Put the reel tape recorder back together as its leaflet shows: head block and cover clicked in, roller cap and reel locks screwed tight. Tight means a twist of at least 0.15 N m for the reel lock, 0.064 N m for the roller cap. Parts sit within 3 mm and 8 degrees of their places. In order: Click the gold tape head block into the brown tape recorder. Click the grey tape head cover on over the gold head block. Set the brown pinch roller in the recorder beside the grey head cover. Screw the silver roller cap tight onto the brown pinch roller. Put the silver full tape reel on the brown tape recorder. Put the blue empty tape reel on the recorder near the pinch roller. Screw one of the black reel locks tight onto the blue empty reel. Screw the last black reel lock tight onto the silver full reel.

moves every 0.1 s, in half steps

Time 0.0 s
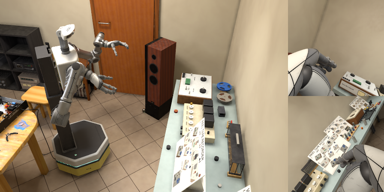C538 R447730583588539528524516404104t509490633i525612635m507613635r489613631e366761536 L452751739562545435421533448104t509510633i525388635m507387635r489387631e373803809

R496498500 L496498500
R496496500 L498496500
R496490502e502490500 L498490502e500492500
R498480502e502480500 L498482502e498484500
R498470502e500472500 L496472502e496474500
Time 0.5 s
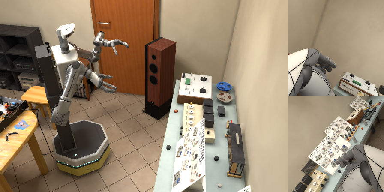C538 R447728583588539528524516404104t509490633i525612635m507613635r489613631e366759536 L452749739562545435421533448104t509510633i525388635m507387635r489387631e373801809

R496464500e498466500 L496464500e498466500
R496456500e500458500 L496456500e500458500
R496450500e504452500 L496450500e504454500
R496442502e508444497 L498444502e508448501
R498446502e506448497 L498448502e506450503
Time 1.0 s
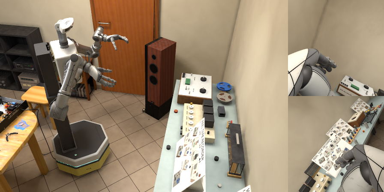C538 R447715583588539528524516404104t509490633i525612635m507613635r489613631e367747536 L452735739562545436421533448104t509510633i525388635m507387635r489387631e374789809

R498456502e500458500 L496456500e500458502
R496456500e500458500 L496456500e500458500
R496454500e500456500 L496454500e500458500
R496458500e500458500 L496458502e498460500
R496460502e500462500 L498460502e498462500
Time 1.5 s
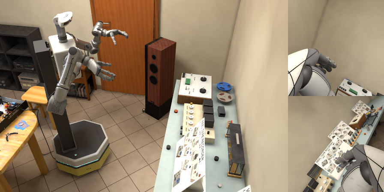C538 R447705583588539528523516404104t509490633i525612635m507613635r489613631e367735536 L452725739562545436421533448104t509510633i525388635m507387635r489387631e375777809

R496456502e502458500 L498458502e500460500
R498456502e500458500 L496456500e500460500
R498460500e498460500 L496460500e498462498
R496456500e500458500 L496456500e500458500
R496456500e502458500 L496456500e498458500
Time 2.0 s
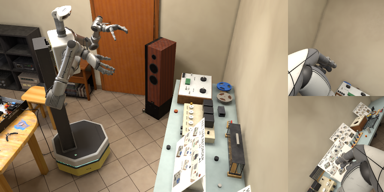C538 R447692583588539528524516404104t509490633i525612635m507613635r489613631e366724536 L452713739562545435421533448104t509510633i525388635m507387635r489387631e375767809

R496454502e502456500 L496456502e498458500
R496454502e502454500 L498456502e500458500
R496456502e500458500 L498456502e500458500
R496456500e500458500 L496456500e498458500
R496452500e500454500 L496454500e500456500
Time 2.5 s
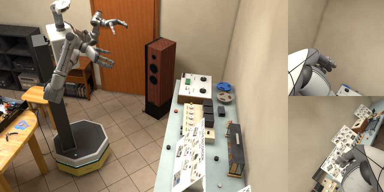C538 R447681583588539528524516404104t509490633i525612635m507613635r489613631e367713536 L452702739562545435421533448104t509510633i525388635m507387635r489387631e374755809

R496454500e500454500 L496454500e500456500
R496454502e500456500 L496454502e500456500
R496454502e502456500 L496454502e500456500
R496456502e500458500 L496456502e500460500
R496456502e500458500 L496458500e500460500
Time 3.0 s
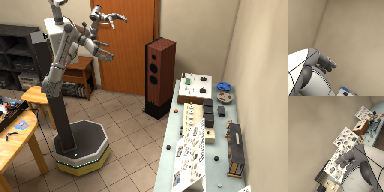C538 R447669583588539528524516404104t509490633i525612635m507613635r489613631e367701536 L452690739562545436421533448104t509510633i525388635m507387635r489387631e375743809

R496458500e500460500 L496460500e498460500
R496458500e500460500 L496458500e498460500
R496462502e498462500 L496462502e496464498
R496468502e494468503 L498470502e490470497
R496478500e496478500 L498478502e492480497
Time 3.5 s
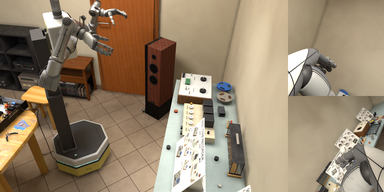C538 R447660583588539528524516404104t509490633i525612635m507613635r489613631e366691536 L452681739562545435421533448104t509510633i525388635m507387635r489387631e373733809

R496486500e498488500 L496486500e498488498
hold
hold
hold
hold
hold
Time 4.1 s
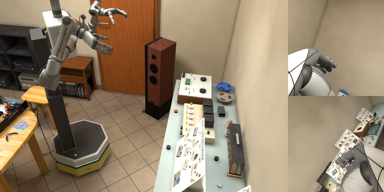C538 R447659583588539528524516404104t509490633i525612635m507613635r489613631e365690536 L452680739562545435421533448104t509510633i525388635m507387635r489387631e373732809

hold
Lr500507501
Lr499535497
Li501500500r499564471
Lr500556448
Lr500528448
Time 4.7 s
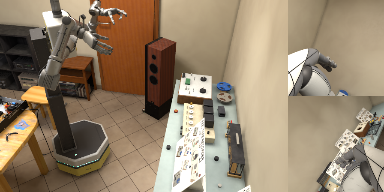C538 R447659583588539528524516404104t509490633i525612635m507613635r489613631e365690536 L452680739562545435421533448104t509510633i526388635m507387635r488451602e373732809

Lr500506471
Lr501501490
Lr501500496
Lr501500498
L496498496496502500500
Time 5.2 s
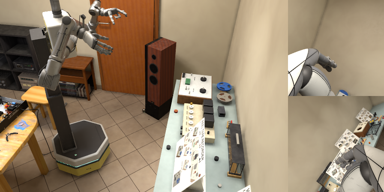C538 R447659583588539528524516404104t509490633i525612635m507613635r489613631e366690536 L452680739562545435421533448104t509510633i526388635m507387635r489457571e373732809

L495494489490506501500e502500500
L494492479482510502500e502498502
L491488469474514503500e502498502
L488484461466516506500e502498500
L483480454459520509500e504498498
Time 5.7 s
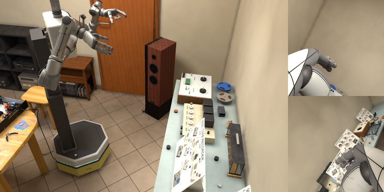C538 R447659583588539528524516404104t509490633i525612635m507613635r489613631e366690536 L451677731554533423416521451104t509510633i526388635m507387635r489457571e374732809

L480476448449526514500e504500498
L476470448442530518500e504500500
L474464448432532525500e504498500
L473458453425534532500e504498498
R496498502 L473452459420536539500e506500497
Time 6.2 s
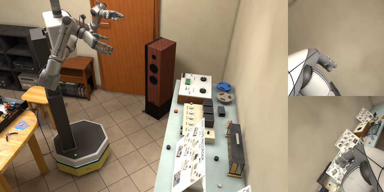C538 R447659583588539528524516404104t509490633i525612635m507613635r489613631e366690536 L444667716528491404405481474104t509510633i526388635m507387635r489457571e376731808

L476448468412540546500e504498500
L484444482407542554500e506498499
L496444496402542565500e506498497
L509446509399544573500e508498497
L524454521396546578500e508498497
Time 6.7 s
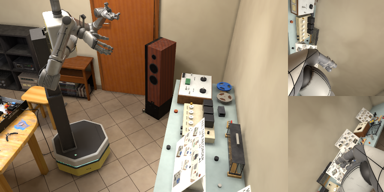C538 R447659583588539528524516404104t509490633i525612635m507613635r489613631e366690536 L442651713520428434432441544104t509510633i526388635m507387635r489457571e378730807

L544464535393546584500e508498497
L561480546389546591500e508498495
L578498554385546593500e507500493
L591520558383542593500e507500493
L601544561383538593500e507500493
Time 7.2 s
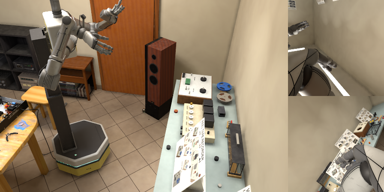C538 R447659583588539528524516404104t509490633i525612635m507613635r489613631e366690536 L463647728572430499497495600104t509510633i526388635m507387635r489457571e380729807

L605568563379534592500e508500495
L605590563375526588500e510498497
L601610563374516584500e510494497
L593626562378506578500e508494497
L581640564381496571500e508494497
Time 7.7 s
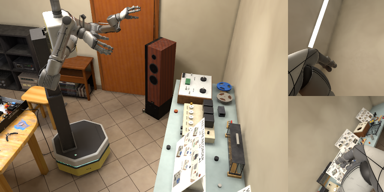C538 R447659583588539528524516404104t509490633i525612635m507613635r489613631e366690536 L492676745598514513482586547104t509510633i526388635m506387635r489457571e382728806

L565654565382484565500e508494499
L550658567390470560500e510494499
L534660569399460553500e510494497
L516658569408452546500e510494497
L498652571420444541500e510494497
